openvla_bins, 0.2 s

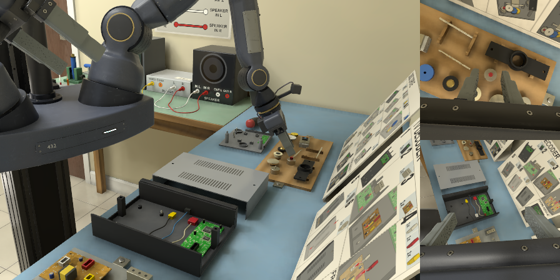R -184 -110 485, 63 51 59, 68 0 -73, 110. L 224 22 1012, 49 83 27, -12 37 -92, 35. Base. Camera 454, 4 -92 -38

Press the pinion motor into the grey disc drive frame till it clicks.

128 128 128 128 128 128 255 128 128 128 128 128 128 81 128 128 128
